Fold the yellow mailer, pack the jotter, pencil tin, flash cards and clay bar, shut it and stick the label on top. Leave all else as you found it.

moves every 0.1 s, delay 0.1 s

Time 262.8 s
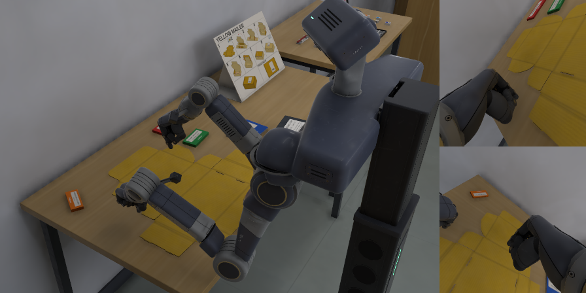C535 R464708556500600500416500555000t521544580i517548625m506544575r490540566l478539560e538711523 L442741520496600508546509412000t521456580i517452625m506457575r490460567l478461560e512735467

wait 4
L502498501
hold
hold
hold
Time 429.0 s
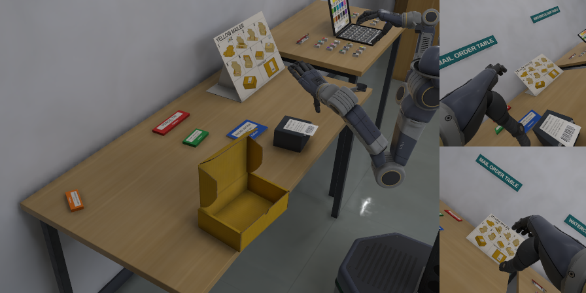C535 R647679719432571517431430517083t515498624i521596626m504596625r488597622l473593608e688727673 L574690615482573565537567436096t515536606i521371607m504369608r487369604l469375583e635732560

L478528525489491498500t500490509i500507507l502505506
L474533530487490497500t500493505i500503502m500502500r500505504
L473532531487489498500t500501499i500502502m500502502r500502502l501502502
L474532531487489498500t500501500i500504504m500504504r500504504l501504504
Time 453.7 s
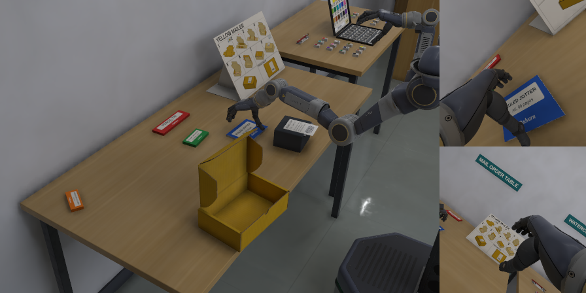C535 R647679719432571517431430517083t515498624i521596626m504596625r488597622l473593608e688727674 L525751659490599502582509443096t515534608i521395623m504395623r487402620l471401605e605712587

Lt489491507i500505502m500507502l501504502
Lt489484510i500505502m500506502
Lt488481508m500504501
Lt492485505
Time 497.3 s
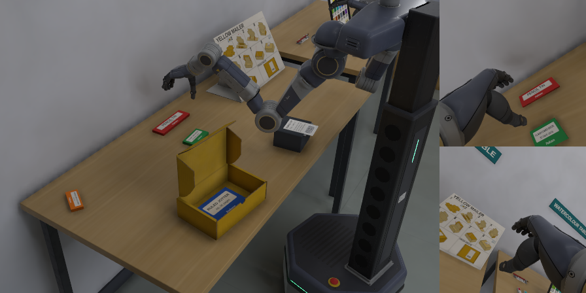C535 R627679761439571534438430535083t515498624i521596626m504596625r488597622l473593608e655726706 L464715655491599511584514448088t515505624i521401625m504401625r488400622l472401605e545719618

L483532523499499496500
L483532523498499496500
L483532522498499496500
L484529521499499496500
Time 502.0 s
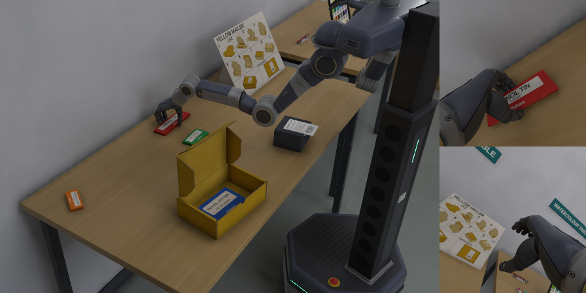C535 R627679761438571534438430535083t515498624i521596626m504596625r488597622l473593608e655726706 L452757671502600507587501450051t515489624i521423625m504422625r487422621l472426609e543716623

L500467500
L502460498501500501500
L506457495502501503500
L511457490504503506500
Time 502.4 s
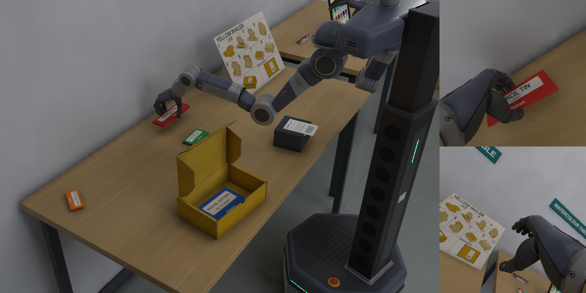C535 R627679761439571534438430535083t515498624i521596626m504596625r488597622l473593608e655726706 L452745671501600507587502450051t515489624i521423625m504422625r487422621l472426609e542715624

L517458485506505509500
L523458481508506512500
L525458479509506513500
L525459478509507513500
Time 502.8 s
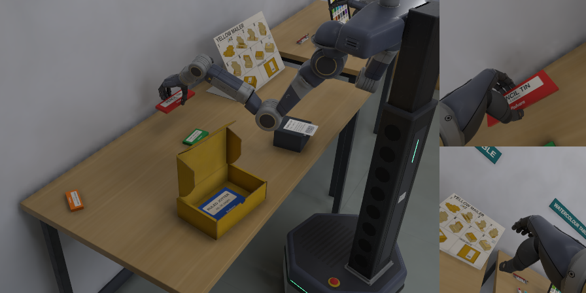C535 R627679761439571534438430535083t515498624i521596626m504596625r488597622l473593608e655726706 L458726666488598516582519445051t515489624i521423625m504422625r487422621l472426609e547720620

L525459479509507513500
L524459479509507513500t499481498i500510499
L525460481509508512500
L527460483508508510500
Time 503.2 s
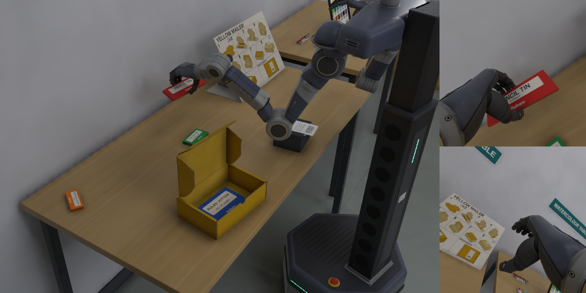C535 R627679761438571534438430535083t515498624i521596626m504596625r488597622l473593608e655726706 L469708658471591531569542442051t515489624i521423625m504422625r487422621l472426609e555725615

L529461485506509507500
L531461487505510504500
L532461489505511503500
L531461488504511503500
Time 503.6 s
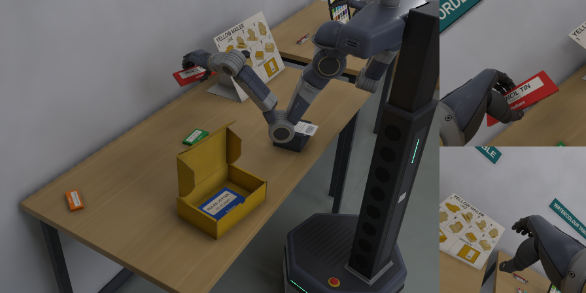C535 R627679761438571534438430535083t515498624i521596626m504596625r488597622l473593608e655726706 L481690652465583544555556438051t514489624i521423626m504422625r487422621l472426609e554725612

L531461488504511503500
L529463489504510503500
L518477493503507502500
L506492497
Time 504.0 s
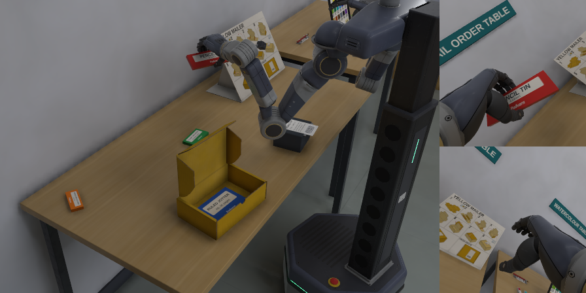C535 R627679761438571534438430535083t515498624i521596626m504596625r488597622l473593608e655726706 L495674648468578553542562434051t514489624i521423626m504422625r487422621l472426609e545720611

hold
hold
B500500503
B500500510
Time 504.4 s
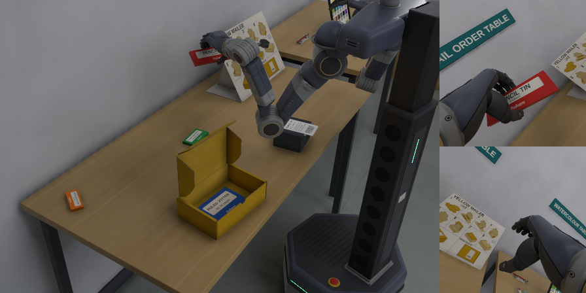C535 R627679761439571534438430535083t515498624i521596626m504596625r488597622l473593608e655726706 L496672647470578555540563433051t514489624i521423626m504422625r487422621l472426609e544719611

B500500521
L501499499 B500500533
B499499544
B499499552
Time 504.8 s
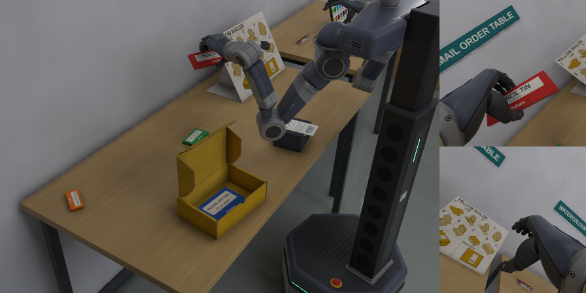C535 R619679760436571530436430531083t515498624i521596626m504596625r488597622l473593608e650726707 L496672639466578553544563436051t514489624i521423626m504422625r487422621l472426609e545719605

B499499560
B500500567
B500500572
B500499574
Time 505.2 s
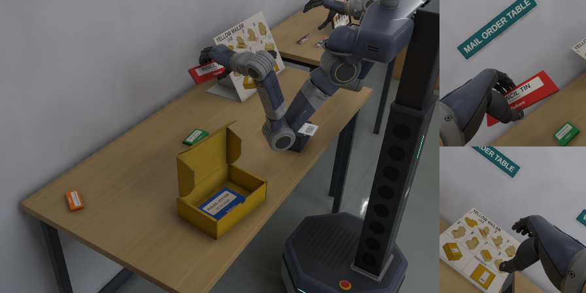C535 R596679754432571518431430519083t515498624i521596626m504596625r488597622l473593608e636726707 L496672612457578546555563445051t514489624i521423626m504422625r487422621l472426609e551719588

B499499576
B499499576
B499499574
B500499570
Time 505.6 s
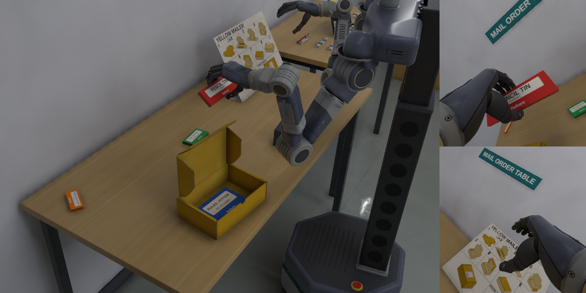C535 R567679740430571502429430502083t515498624i521596626m504596625r488597622l473593608e617726704 L504672579448578535566563459051t514489624i521423626m504422625r487422621l472426609e563719569

B500500565
B500500558
B499500549
B499499540
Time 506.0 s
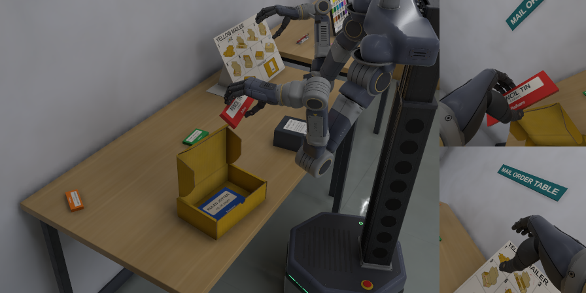C535 R546679723431571488430430488083t515498624i521596626m504596625r488597622l473593608e602726698 L516672553442578524573563474051t514489624i521423626m504422625r487422621l472426609e576719554

B500499530
B500500520
hold
hold
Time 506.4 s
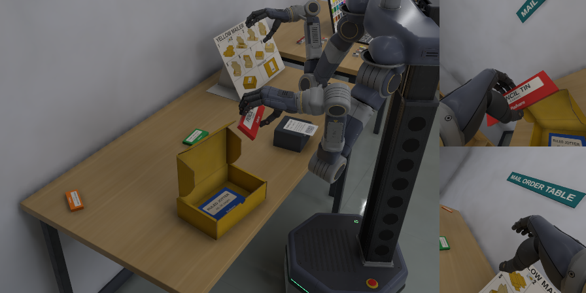C535 R537679714432571481432430481083t515498624i521596626m504596625r488597622l473593608e595726694 L525672541440578518575563481051t514489624i521423626m504422625r487422621l472426609e584719549

hold
hold
hold
hold
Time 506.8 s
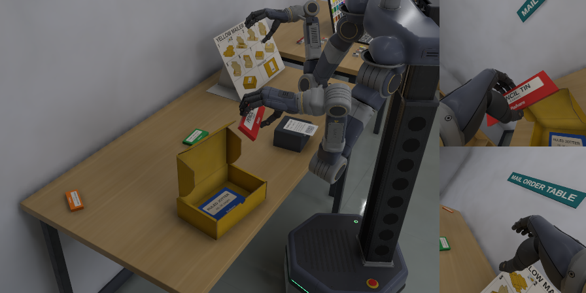C535 R537679714432571481432430481083t515498624i521596626m504596625r488597622l473593608e595726694 L525672541440578518575563481051t514489624i521423626m504422625r487422621l472426609e584719548

L489513489498506495500
L476526478497512490500
L471531474496514489500
L475531475495514489500
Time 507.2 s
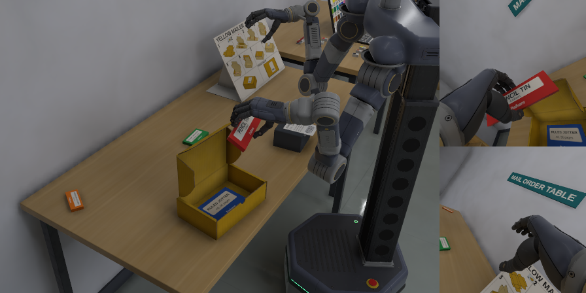C535 R537679714432571481432430481083t515498624i521596626m504596625r488597622l473593608e595726694 L518679535450584522578555470051t514489624i521423626m504422625r487422621l472426609e582717546

L489535484494511488500
L503539494493509488500e509502492
L511542498493508488500e517507494
L513543499492507487500e519507494
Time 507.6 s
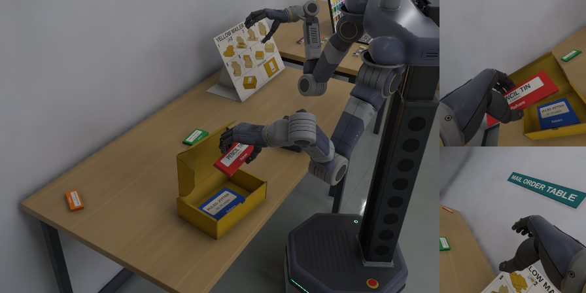C535 R537679713432571481432430481083t515498624i521596626m504596625r488597622l473593608e595727694 L515697528471593521580536452051t514489624i521423626m504422625r487422621l472426609e582714540

L513544500492507487500e518507495
L513545500493507487500e514507499
L513545500493507487500
L510541503493507488500
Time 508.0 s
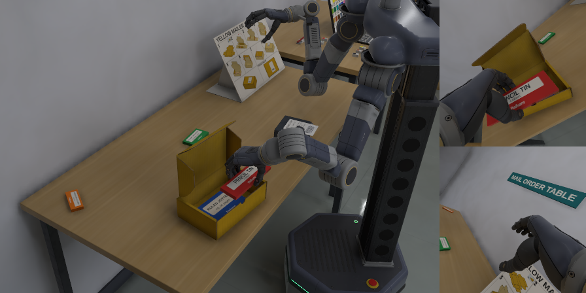C535 R537679713432571481432430481083t515498624i521596626m504596625r488597622l473593608e595726694 L521717528492599513579514441051t514489624i521423626m504422625r487422621l472426609e590718539

L496528511495504492500
L480515521497502497500r501502500
L471508527
L469506528500500500500
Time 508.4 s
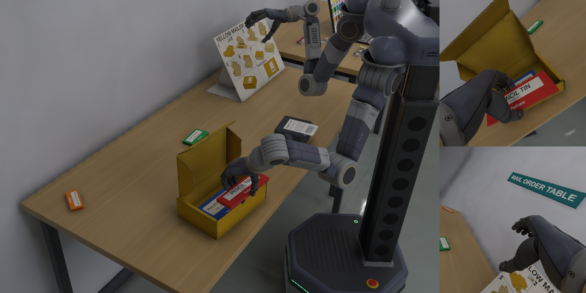C535 R537679713432571481432430481083t515498624i521596626m504596625r488597622l473593608e595726694 L517729534503600506576502436051t514489624i521423626m504422625r487422622l472426609e590719541

L473509525
L478515520
L487524512
L495532506
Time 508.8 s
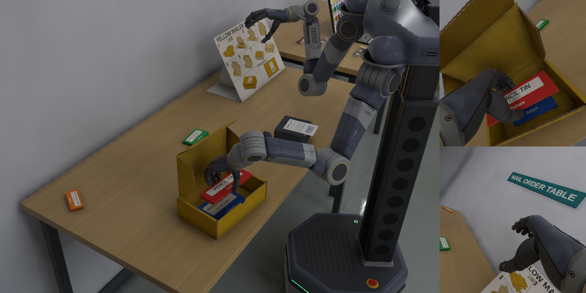C535 R537679714432571481432430481083t515498624i521596626m504596625r488597622l473593608e595726694 L505735544504600507576502436051t514489624i521423626m504422625r488422622l472426609e585718545

L499536502
L500535500
L501527500
L501517500
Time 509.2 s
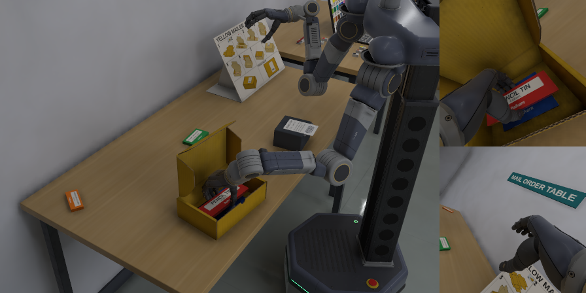C535 R537679713432571481432430481083t515498624i521596626m504596625r488597622l473593608e595726694 L504752544503600507577502436051t514489624i521423626m504422625r488422622l472426609e589722549

L501508500
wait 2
Lt500490499i500505499m500503499r500501500
Lt501500500i500501500m500501500r500501500
Lt500502500i500499500m500499500r500498500l500498500
Lt500503500i500497500m500497500r500497500l500497500
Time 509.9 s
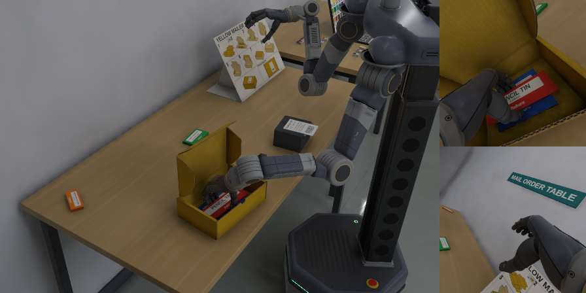C535 R537679714432571481432430481083t515498624i521596626m504596625r488597622l473593608e595726694 L504754544503600507577502436053t515490624i521422626m504422625r488422622l472426609e589722549

Lt500503500i500496500m500496500r500495500l500495500
Lt500506500i500491500m500491500r500491500l500489500
Li500492500m500492500r500492500l500486499
Lt500503500i500494500l500490499
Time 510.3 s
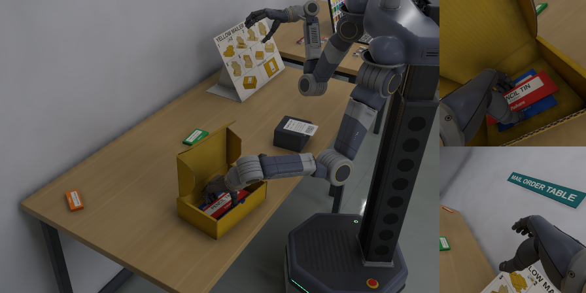C535 R537679713432571481432430481083t515498624i521596626m504596625r488597622l473593608e595726694 L504754544503600507577502436067t514496625i521414626m504413625r488413622l472413609e589722549

Lt500499500
hold
Ll501501500
hold
Ll500499500
Lt501500500l500499500
hold
L501493500
L501481500
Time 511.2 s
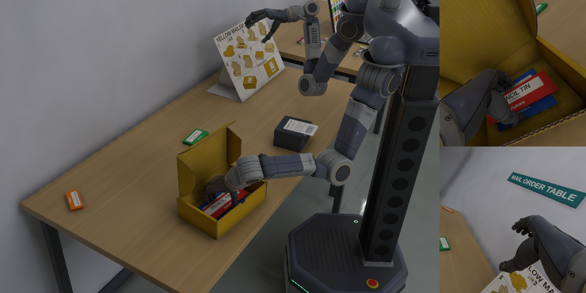C535 R537679714432571481432430481083t515498624i521596626m504596625r488597622l473593608e595726694 L504754544503600507577502436069t515495624i521411626m504412625r488411622l473409608e589722549

L501470500
L501461500
L505459498
L511462492
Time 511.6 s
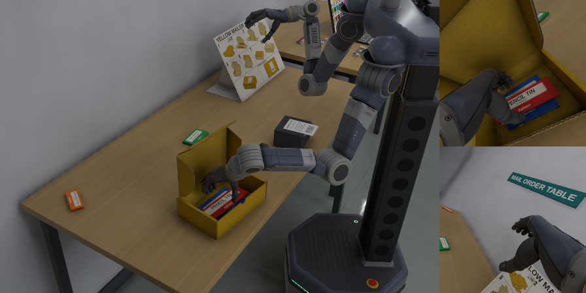C535 R537679713432571481432430481083t515498624i521596626m504596625r488597622l473593608e595726694 L504742544503600506577502436069t515495624i521411626m504412625r488411622l473409608e587720547

L520471483
L530483475
L536491470
L537494469e516502489
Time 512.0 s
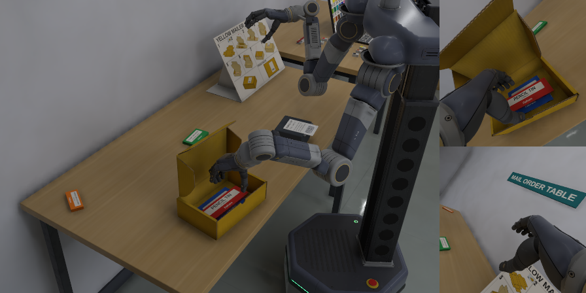C535 R537679714432571481432430481083t515498624i521596626m504596625r488597622l473593608e595726694 L513729537503600506577502436069t515495624i521411626m504411625r488411622l473409608e587719543

L528495477
L513497490
hold
hold
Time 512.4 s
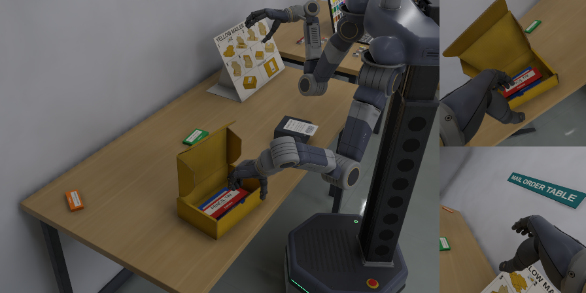C535 R537679713432571481432430481083t515498624i521596626m504596625r488597622l473593608e595726694 L524728528503600507577502436069t515495624i521411626m504411625r488411622l473409608e592719540

hold
hold
L512501519500496502500t500505500i500495500m500495500r500495500l499496499
L523503538501491504500t500509500i500491500m500490500r500491500l499492497
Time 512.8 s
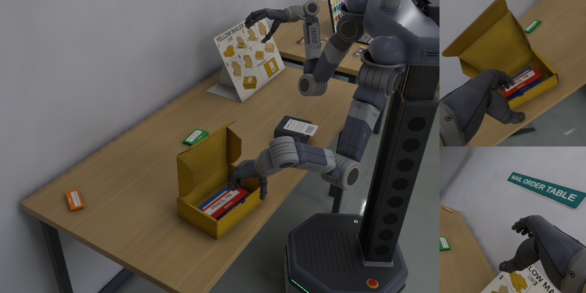C535 R537679713432571481432430481083t515498624i521596626m504596625r488597622l473593608e595726694 L524728528503600507577502436069t515495624i521411626m504411625r488411622l473409608e592719540

L527504546502490504500
L526504546502490504500l500496498
L525504544502490504500m500499500
L525504544502490504500
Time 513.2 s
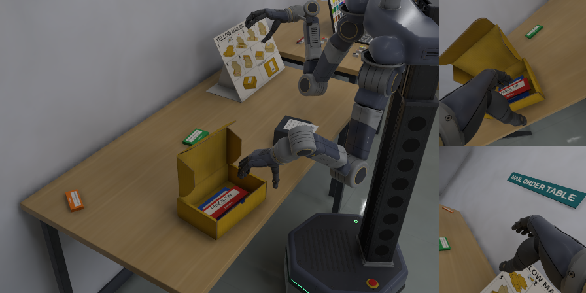C535 R537679714432571481432430481083t515498624i521596626m504596625r488597622l473593608e595726694 L534729546496600508585508448087t515504624i521403626m504402625r487402622l472402606e605730557

L525504544502491504500
L524503545502492504500
L514499545502495502500
L501495545
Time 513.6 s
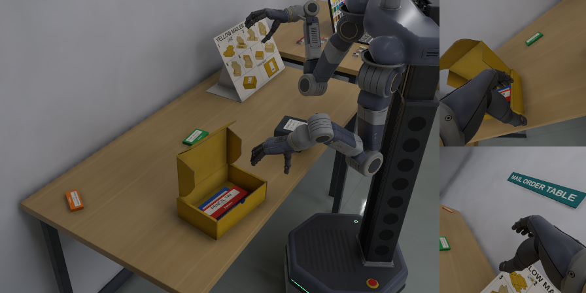C535 R537679714432571481432430481083t515498624i521596626m504596625r488597622l473593608e595726694 L544731567488599510591515461087t515504624i521402626m504402625r487402622l473404606e623733578

L490493545502502499500
L485491545502505498500
L482490545501505498500
L480491543501505498500
